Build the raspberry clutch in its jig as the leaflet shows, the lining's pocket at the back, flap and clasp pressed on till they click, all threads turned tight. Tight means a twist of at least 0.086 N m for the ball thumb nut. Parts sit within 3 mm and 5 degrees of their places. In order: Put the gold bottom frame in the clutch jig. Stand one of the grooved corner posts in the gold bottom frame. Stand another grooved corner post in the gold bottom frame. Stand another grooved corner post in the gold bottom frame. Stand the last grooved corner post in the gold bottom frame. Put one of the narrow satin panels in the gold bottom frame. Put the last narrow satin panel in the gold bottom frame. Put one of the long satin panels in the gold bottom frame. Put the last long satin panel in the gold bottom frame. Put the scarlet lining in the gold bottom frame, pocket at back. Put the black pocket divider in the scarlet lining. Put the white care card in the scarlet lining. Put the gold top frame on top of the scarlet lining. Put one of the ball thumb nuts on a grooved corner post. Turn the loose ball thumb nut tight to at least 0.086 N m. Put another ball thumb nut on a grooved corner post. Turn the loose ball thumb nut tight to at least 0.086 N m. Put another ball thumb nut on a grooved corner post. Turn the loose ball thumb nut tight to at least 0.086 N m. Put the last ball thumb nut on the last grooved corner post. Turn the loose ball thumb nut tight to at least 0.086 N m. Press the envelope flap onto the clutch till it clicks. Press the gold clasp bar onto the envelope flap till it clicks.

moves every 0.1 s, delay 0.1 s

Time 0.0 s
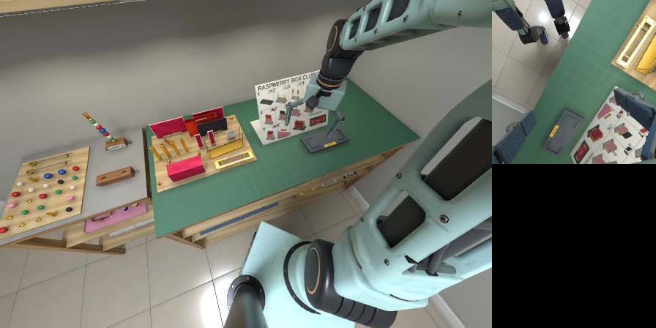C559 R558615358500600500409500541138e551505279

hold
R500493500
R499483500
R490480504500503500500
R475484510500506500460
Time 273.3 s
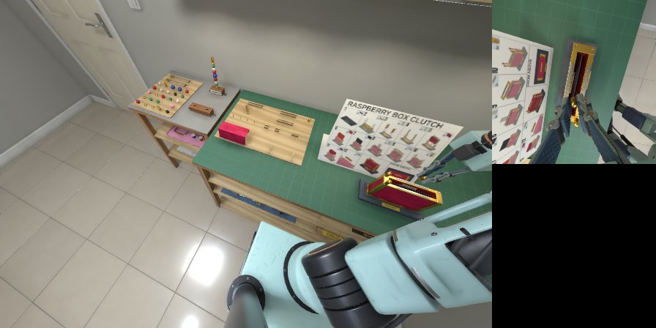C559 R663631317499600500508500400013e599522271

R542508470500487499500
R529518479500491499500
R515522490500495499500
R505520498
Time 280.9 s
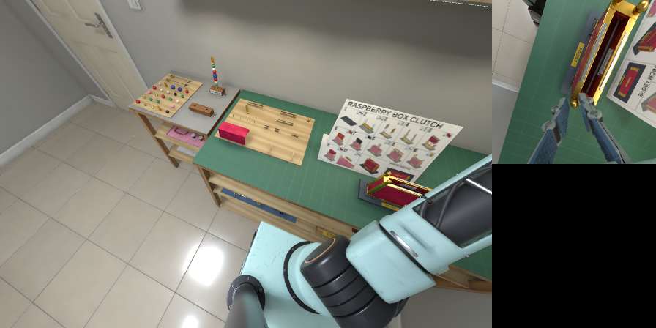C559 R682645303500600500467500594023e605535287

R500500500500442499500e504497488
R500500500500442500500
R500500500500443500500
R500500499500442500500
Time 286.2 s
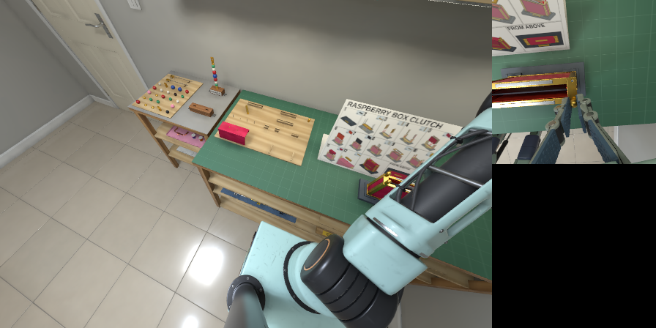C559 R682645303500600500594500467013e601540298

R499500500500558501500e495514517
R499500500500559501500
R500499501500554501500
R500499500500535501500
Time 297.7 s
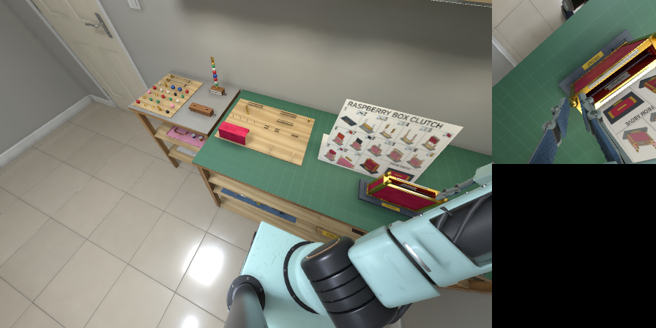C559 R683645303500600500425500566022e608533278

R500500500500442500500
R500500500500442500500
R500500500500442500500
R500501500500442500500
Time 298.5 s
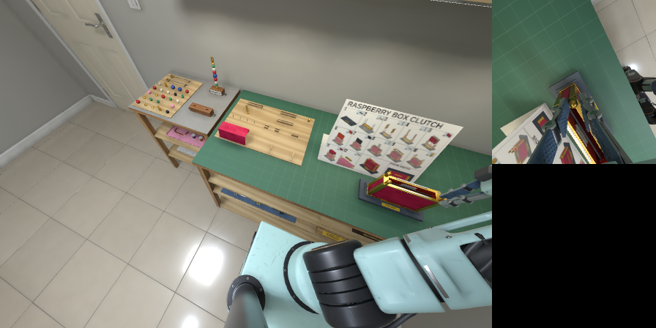C559 R682645304500600500447500415022e614534266

R500500500500443500500
R500500501500446500478
R500500500500467500500
hold
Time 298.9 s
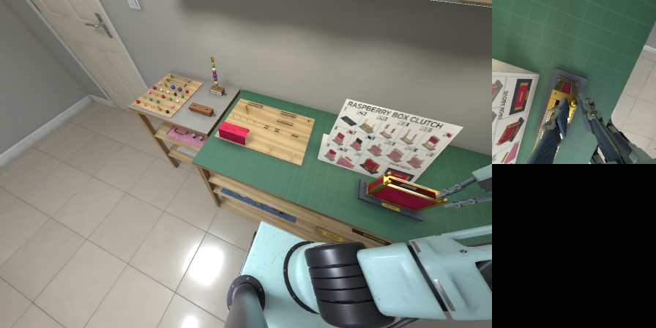C559 R682645304500600500528500404022e616536260

R500500500
R500500500500500500500
hold
hold
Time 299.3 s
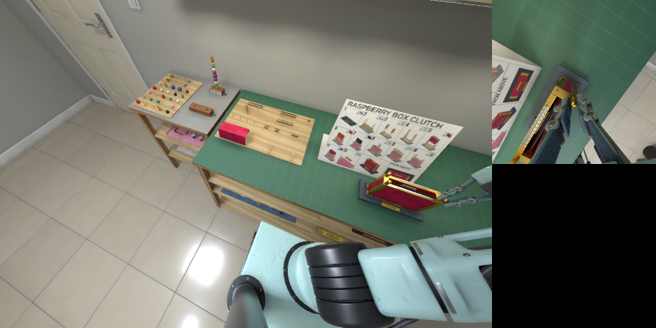C559 R682645303500600500539500408014e617536259

hold
R500500500500525500500
R500500500500550500500
R500500500500559500500
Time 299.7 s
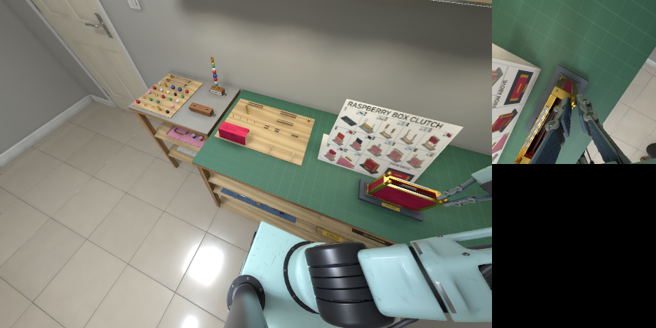C559 R682645304500600500525500403013e616536260

R500500500500557500500
R500500500500559500500
R500500500500559500500
R500500500500559500500
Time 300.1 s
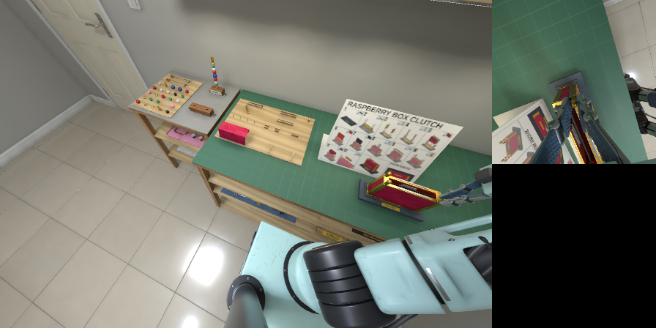C559 R682645303500600501433500426013e613534268

R500500500500559500500
R500500500499559500500
R500500500499560501500
R500500500500559501500
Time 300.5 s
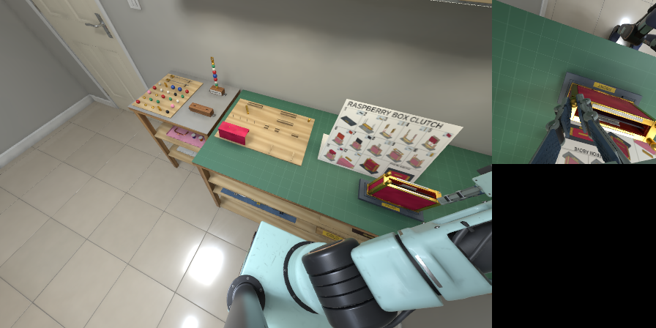C559 R683645303500600500400500505013e610533274

R499500500500559500500
R499500500500558500500
R499500500500558501500
R500500500500560501500
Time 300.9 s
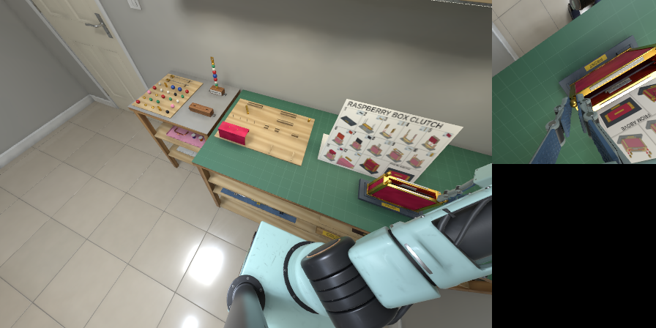C559 R682645303501600501441500581013e607533281

R500500501500559501500
R499500501500558501500
R499500501500558501500e493505519
R499500501500558501500
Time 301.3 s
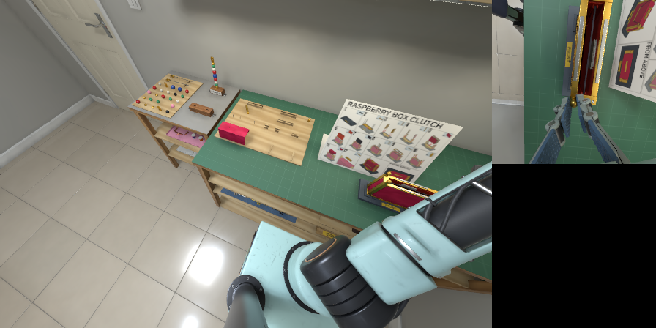C559 R682645303500600501526499597013e605535288

R499500501499558500500
R499500500499558500500
R499500500500558501500
R499500500500559501500
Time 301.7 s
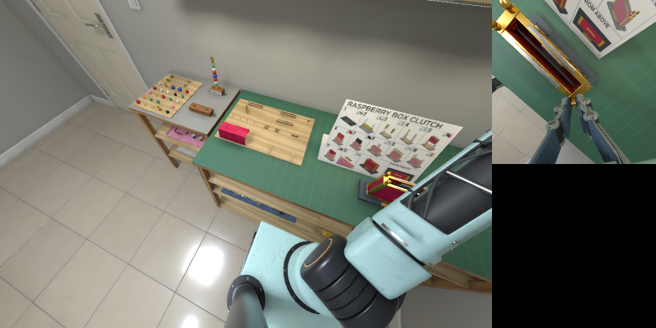C559 R683645303501600500586499551013e603537293

R499500501500557501500
R500500501500544501500
R500500501500532501500
R500500500500527501500
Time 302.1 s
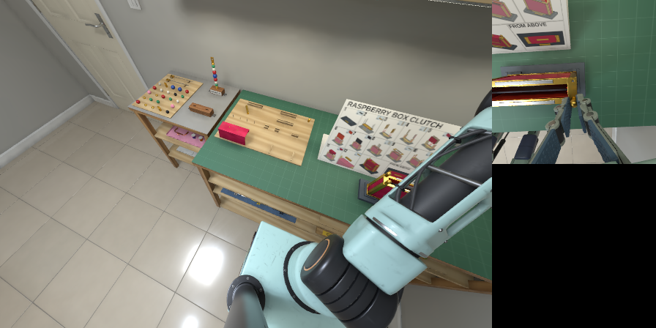C559 R683645303500600501597500474013e601540299

R499500500500526501500
R499500500500525501500
R500500500500525501500
R500500501500525500500
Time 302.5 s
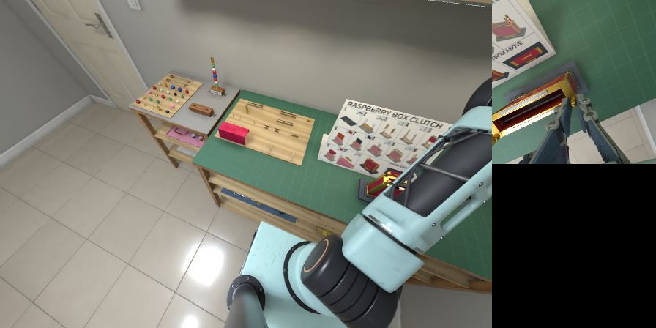C559 R682645303500600500579500439013e600542301

R500500501500526500500
R500500500500526500500
R500500500500525501500
R500500500500519501500
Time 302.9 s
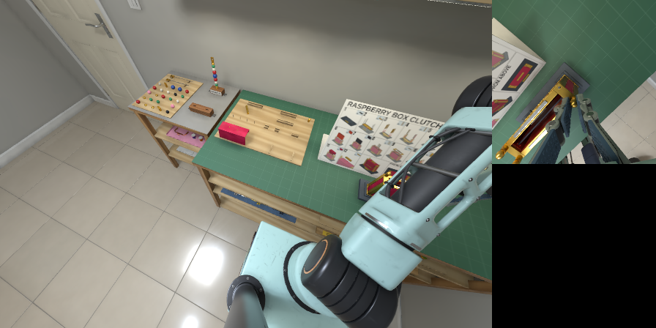C559 R683645303500600500551500414013e600544303

R499500500500512500500
R499500500500509500500
R499500500500509500500
R500500501500509500500
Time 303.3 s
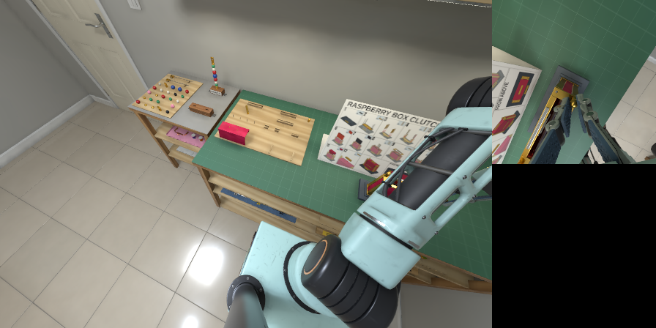C559 R683645303500600501531500405013e599545305

R500500501500508500500
R500500500500505500500
hold
hold
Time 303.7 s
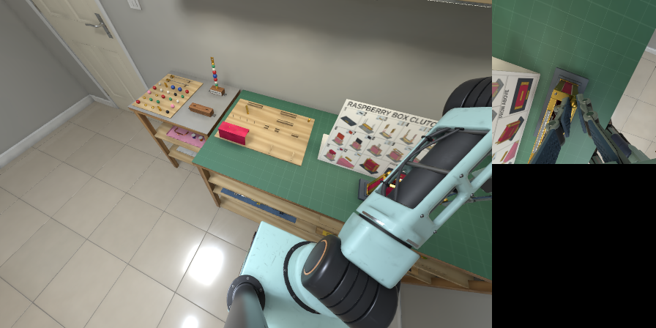C559 R683645303500600500521500402013e599545305

R499500501500500500510
hold
hold
hold
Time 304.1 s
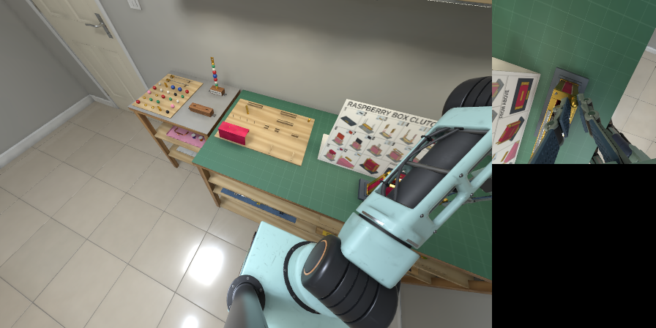C559 R682645304500600500521500402021e599545305

R501494499
R500484499
R500469499
R500453500
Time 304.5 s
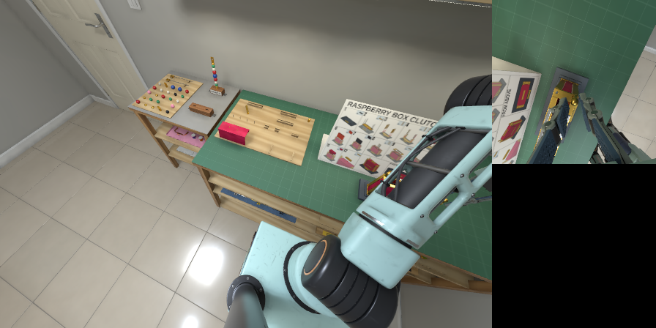C559 R682641303500600500520500402024e597542304

R500441500e492483492
R500437499
R498437503500500501500
R494439508
